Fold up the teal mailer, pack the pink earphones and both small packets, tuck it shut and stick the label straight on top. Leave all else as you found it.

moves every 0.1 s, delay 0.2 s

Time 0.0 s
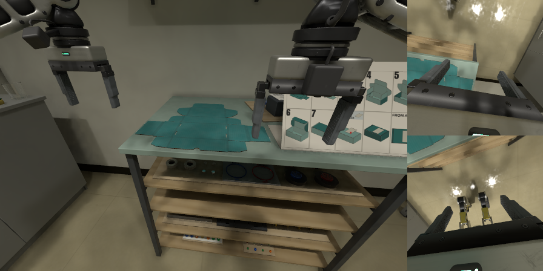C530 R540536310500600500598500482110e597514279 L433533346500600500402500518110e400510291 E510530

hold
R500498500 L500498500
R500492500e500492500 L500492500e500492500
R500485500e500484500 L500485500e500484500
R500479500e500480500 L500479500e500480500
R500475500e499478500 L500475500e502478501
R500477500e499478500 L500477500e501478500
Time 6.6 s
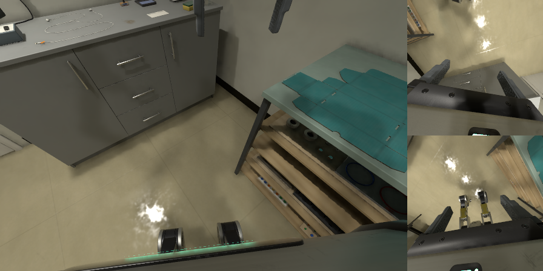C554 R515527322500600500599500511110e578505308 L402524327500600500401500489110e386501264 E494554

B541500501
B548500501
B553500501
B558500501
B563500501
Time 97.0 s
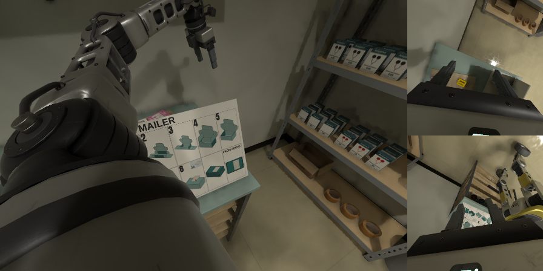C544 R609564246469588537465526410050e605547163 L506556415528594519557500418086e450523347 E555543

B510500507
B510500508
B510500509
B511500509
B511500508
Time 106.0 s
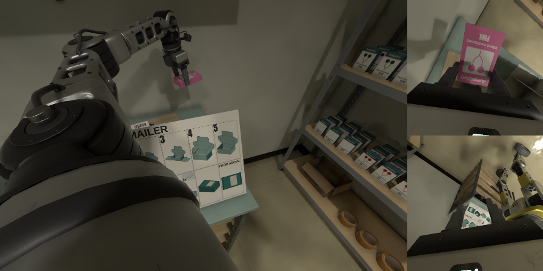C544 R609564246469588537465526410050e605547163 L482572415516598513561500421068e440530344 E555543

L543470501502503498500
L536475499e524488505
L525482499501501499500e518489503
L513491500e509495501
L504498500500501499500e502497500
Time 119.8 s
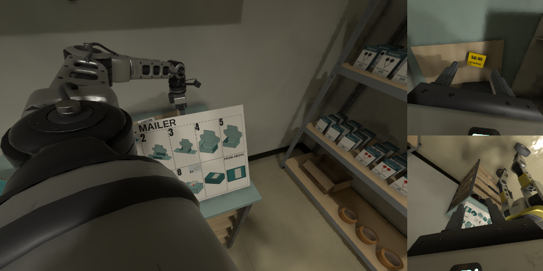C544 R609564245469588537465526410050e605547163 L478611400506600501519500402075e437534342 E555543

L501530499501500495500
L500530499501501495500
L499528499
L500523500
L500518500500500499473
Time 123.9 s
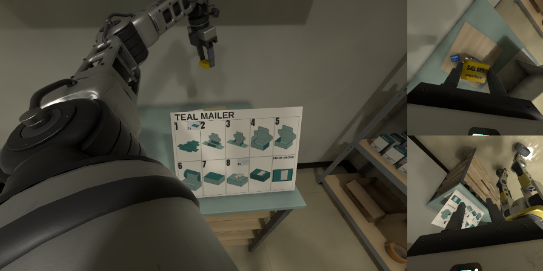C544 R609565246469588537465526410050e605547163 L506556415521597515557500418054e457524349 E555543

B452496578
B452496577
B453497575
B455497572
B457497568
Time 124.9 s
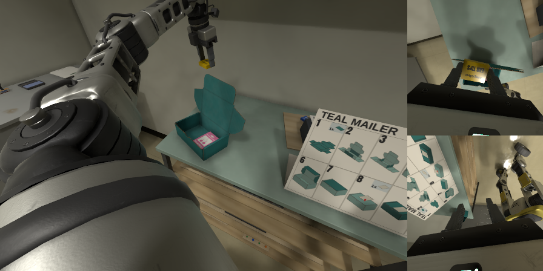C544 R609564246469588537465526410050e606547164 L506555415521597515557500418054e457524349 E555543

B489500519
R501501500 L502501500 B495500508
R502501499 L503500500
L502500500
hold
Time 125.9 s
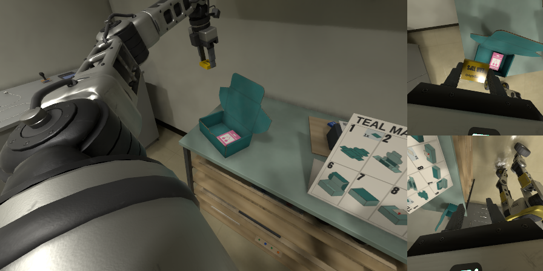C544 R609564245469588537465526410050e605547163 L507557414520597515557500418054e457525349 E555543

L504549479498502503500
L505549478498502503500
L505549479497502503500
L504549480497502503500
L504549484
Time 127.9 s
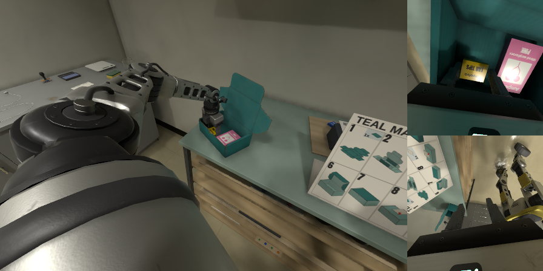C544 R609564245469588537465526410050e605547163 L515631399512599507553500415062e462545349 E555543

L496440500500499500500
L495439504500498500503
L492440510501494499500
L490441516502490498500
L490441520503489497500
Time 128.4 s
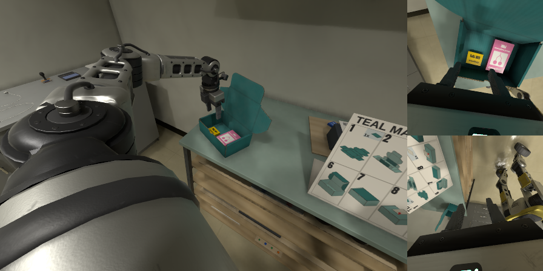C544 R609564245469588537465526410050e605547163 L513602399513599508554500416065e452535348 E555543

L491442521503489497504
L491444521502488497500e507486501
L492446521502489497500e510484501
L494457517502492498500
L496471512502494499500
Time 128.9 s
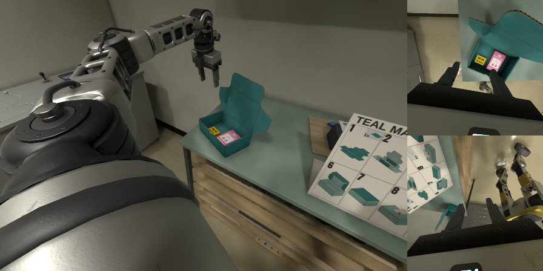C544 R609564245469588537465526410050e605547163 L508570409516597516570500429069e451529348 E555543

L498486507
L500496503501499500504
hold
L500500500500500500497
hold
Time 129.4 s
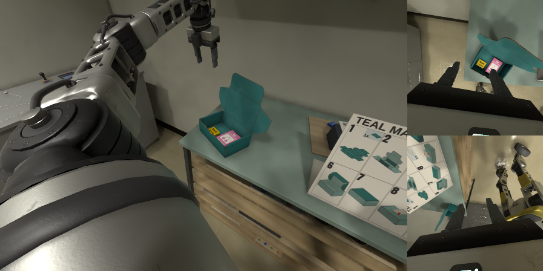C544 R609565245469588537465526410050e605547163 L506556415516597520577500436073e455525349 E555543

hold
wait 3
L501501500
hold
hold
hold
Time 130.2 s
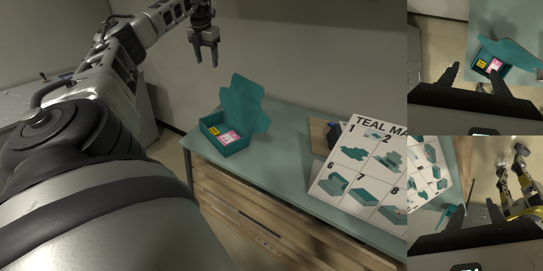C544 R609565245469588537465526410050e605547163 L506556415516597520577500436070e455525349 E555543

B504500500
B515500500
B531500500
B544500500
B552500500
B555500500
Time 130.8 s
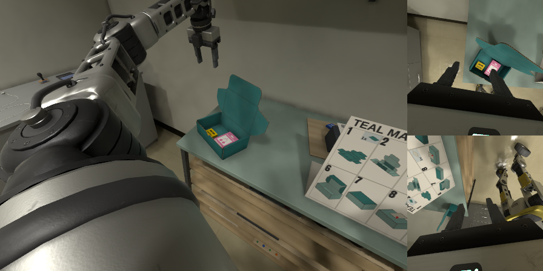C543 R610564245470588537465527410050e606547163 L506556415517597520577500436070e456525350 E555543

B552500500
B543500500
B529500500
B514500500
B503500497
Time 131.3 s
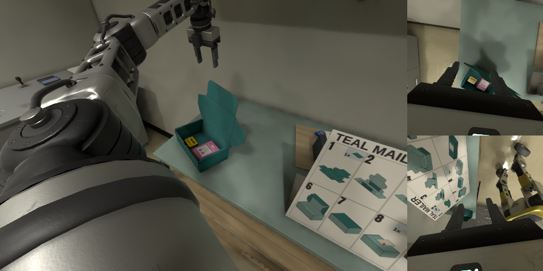C544 R609565245469588537465526410050e605547163 L506556415516597520577500436070e455524348 E555543

B501500489
B504500478
R502501500 L503500500 B508500467
B510499458
R500500499 B512499450
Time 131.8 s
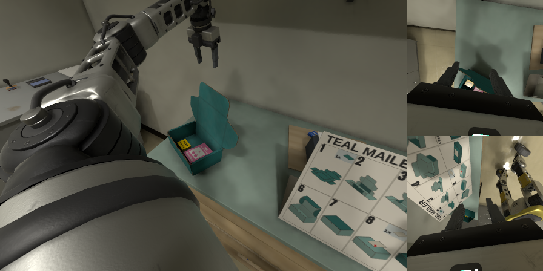C543 R610565245469588537465526410050e605547163 L506556415517597520577500436070e456525349 E555543

L501499500 B514499442
B516500435
R501501500 B517499430
B517499426
L501500499 B517499423
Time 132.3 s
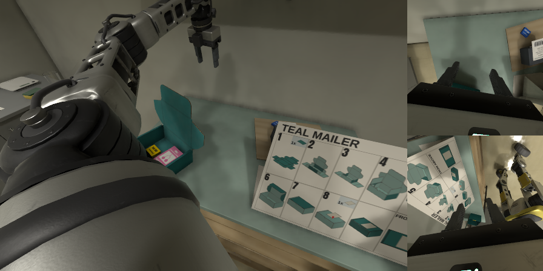C544 R609565245469588537465526410050e605547163 L507556415517597520577500436070e456524349 E555543

R500500499 B518499422
B518498423
B518498425
B517499427
B516499431
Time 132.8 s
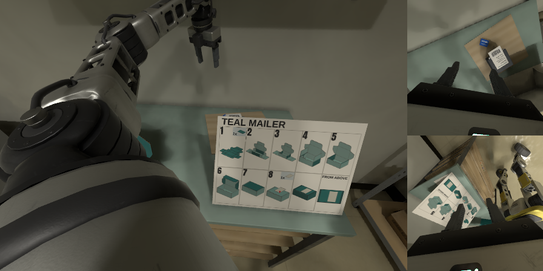C544 R610565245469588537465526410050e605547162 L507556415516597520577500436070e456524349 E555543

L499500500 B514499438
B512499445
L499499500 B511500453
L498499500 B509500461
R500499501 B507500471
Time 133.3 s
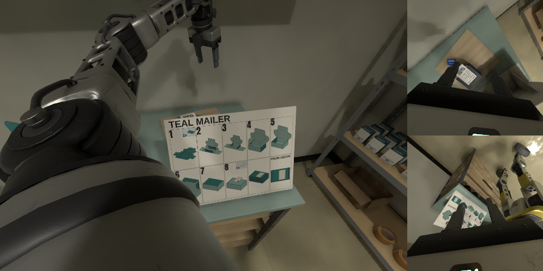C544 R609565245469588537465526410050e605547163 L507556415516597520577500436070e456524349 E555543

R499499501 B504500481
R499500501 L499500500 B502500492
L498500500
hold
hold
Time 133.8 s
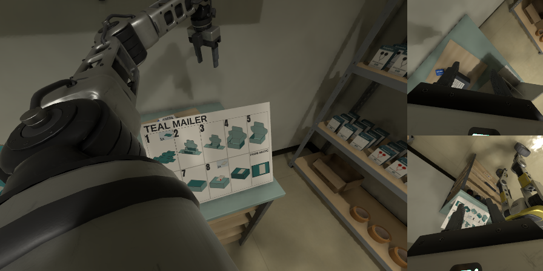C543 R609565245469588537465526410050e605547163 L506556415516597520577500436070e456524349 E555543

L500500500
hold
hold
L494506500500498500500
L486513501499496500500
L476522503499494500500
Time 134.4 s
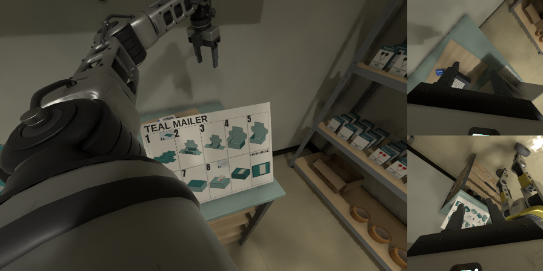C544 R609565245469588537465526410050e605547163 L506556415516597520577500436070e456525349 E555543

L468530504499492501500
L462534504499490501500
L460536503498489501500
L461537503498489500500
L462537504499489500504
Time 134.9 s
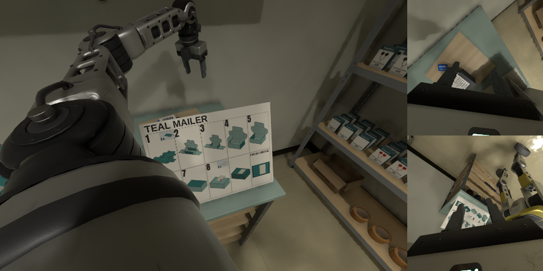C544 R609565245469588537465526410050e605547163 L492569416513597520584500447070e445529346 E555543

L460537504499489501500
L459537504498489501497
L459537505498489501500
L459536505498489501500
L461535504499490501500
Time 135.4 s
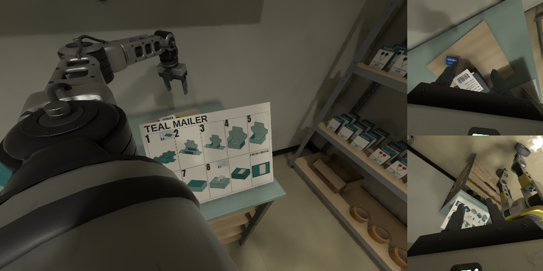C544 R609565245469588537465526410050e605547163 L470590418507598519594499466072e436532342 E555543

L466532503499491500500
L476523503499493500500
L485514502500495501500
L492508501
L496503500500499500500
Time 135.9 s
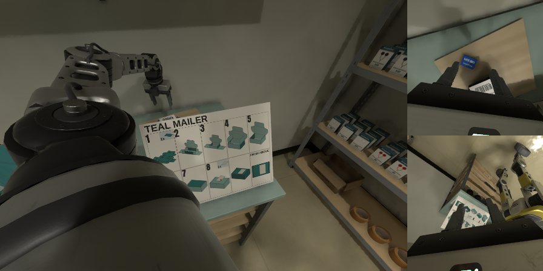C544 R609565245469588537465526410050e605547163 L450608421503598517599499483071e437535342 E555543

hold
hold
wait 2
L499500499
hold
L500500500
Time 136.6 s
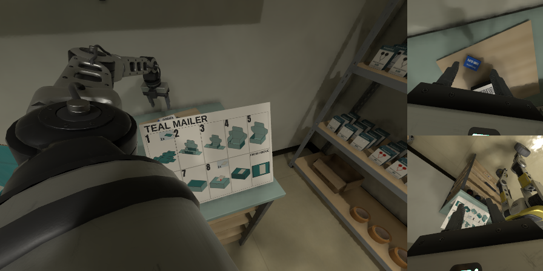C544 R609565245469588537465526410050e605547163 L448610421503598517599500486071e437535343 E555543

hold
hold
L499508499500501500500
L499516499500503500500
L499525499500504500500
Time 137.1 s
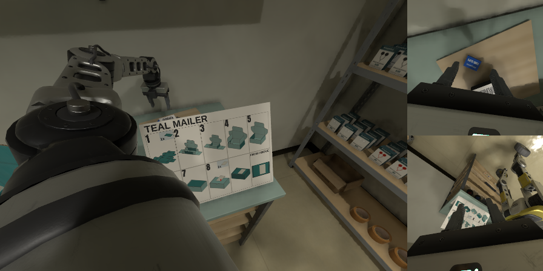C544 R609565245469588537465526410050e605547163 L448610421502598517599500486071e437535342 E555543

L499531499500504500500
L498533499500504500500
L498531500500503500500
L499525500
L500519499
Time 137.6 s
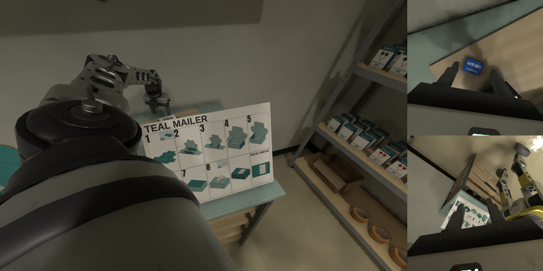C544 R609565245469588537465526410050e605547163 L447624420504599517598500479071e443541345 E555543

L500510500
hold
hold
L500500500500500500473
L500500500
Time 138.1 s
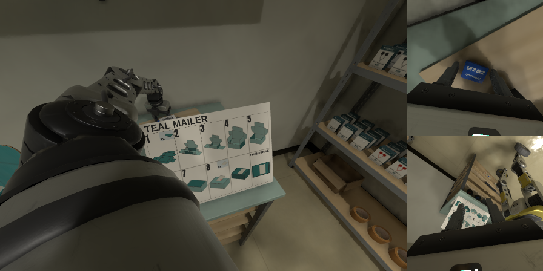C544 R609565245469588537465526410050e605547163 L447632420504599517598500478071e448547345 E555543

hold
hold
L500498500
L500488500
L500476500
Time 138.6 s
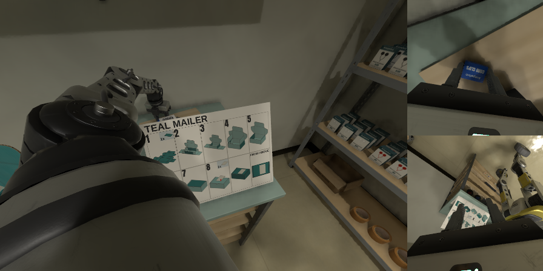C544 R609565245469588537465526410050e605547163 L447632420504599517598500478051e448547345 E555543

L500464500500500500490
L501457501
L503454501
L506455500500501500500
L514457499500502500500
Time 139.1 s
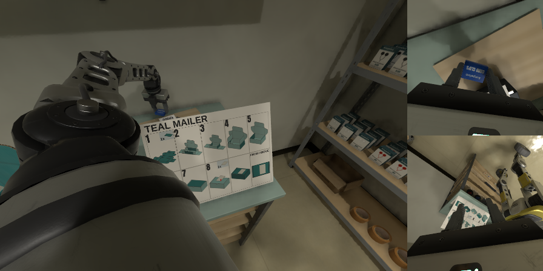C544 R609565245469588537465526410050e605547163 L447615420504598517598500478051e440538343 E555543

L524460498501504500500
L535463498501505499500
L541466499501506499500
L544468498501507499500
L543468497502506499500
